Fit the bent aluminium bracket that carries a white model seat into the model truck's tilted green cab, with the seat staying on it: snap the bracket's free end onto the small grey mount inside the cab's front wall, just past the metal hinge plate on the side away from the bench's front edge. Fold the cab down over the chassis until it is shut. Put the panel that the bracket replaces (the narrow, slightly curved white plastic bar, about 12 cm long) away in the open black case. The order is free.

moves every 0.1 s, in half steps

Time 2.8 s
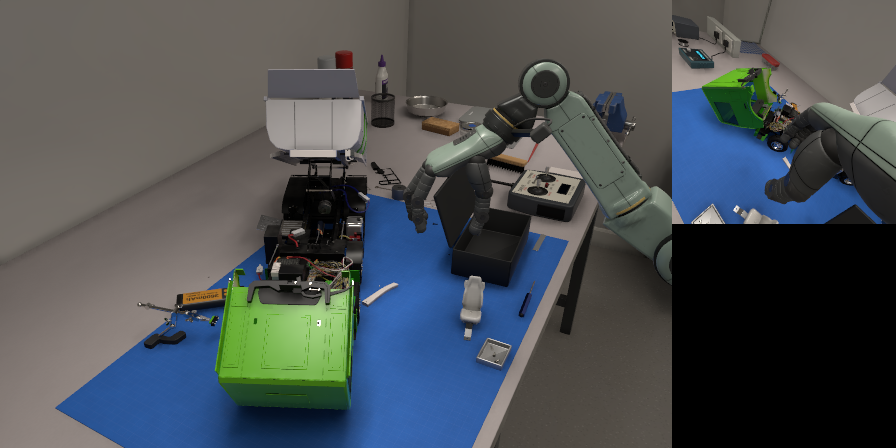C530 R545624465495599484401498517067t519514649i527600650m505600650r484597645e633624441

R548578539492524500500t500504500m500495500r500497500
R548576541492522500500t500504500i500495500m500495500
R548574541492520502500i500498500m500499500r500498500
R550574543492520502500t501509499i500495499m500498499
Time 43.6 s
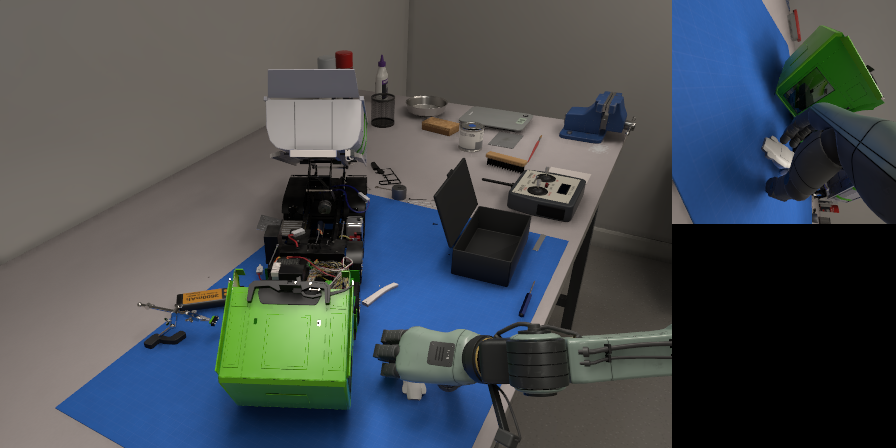C530 R530674431501575566403485519065t519516649i527597650m505602650r484603645e644632408

Rm500497500r500497500
Rm500497500r500497500
Rm500497500r500497500
Rm500497500r500497500
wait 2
R500498500498500500500
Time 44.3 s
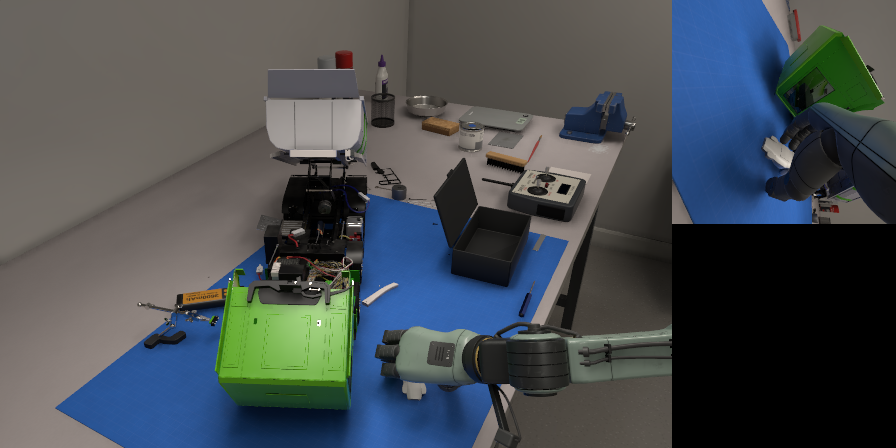C530 R530674431501575566403485519062t519516649i527597650m505597650r484598645e644632408

R500494500496500500500
R502484500492498502500
R502468500482496505500
R502458502474496506500
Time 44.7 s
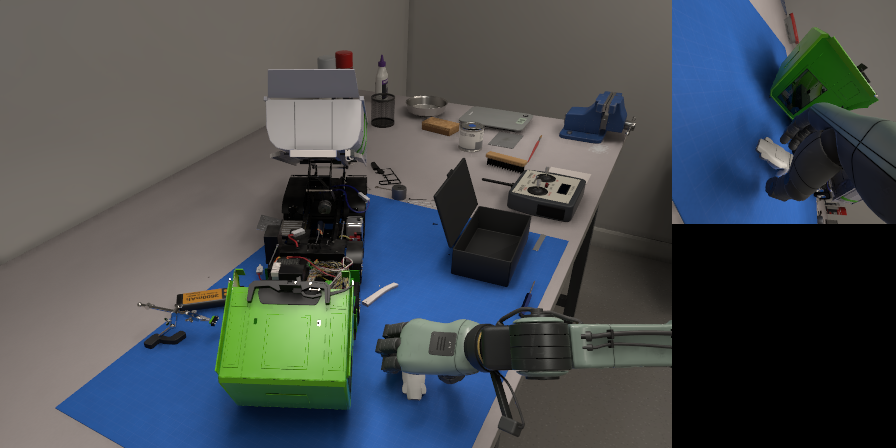C530 R530670431499580560403485518062t519516649i527597650m505597650r484598645e645633410

R504460508469494508500
R505466516467494510500
R507474522467494510500
R507480524467494508500
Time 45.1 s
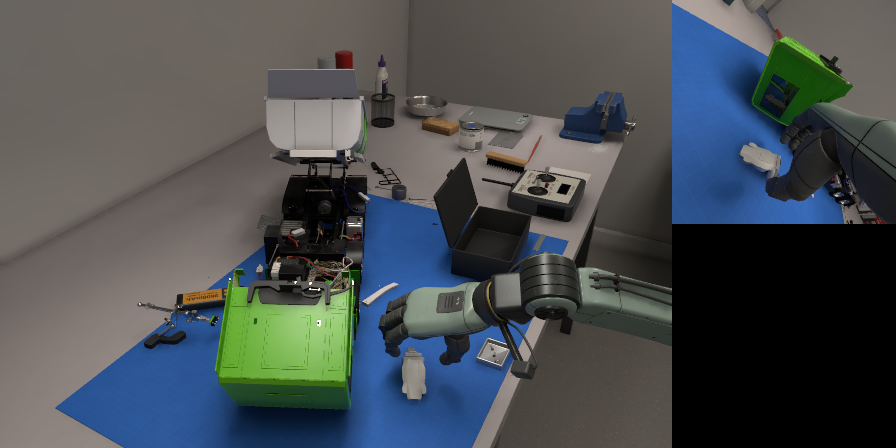C530 R530663433490592538403482518062t519516649i527597650m505597650r484598645e650634414

R507482524467494508500
R506482526467494510500
R506482526467494510500
R505486518476494507500
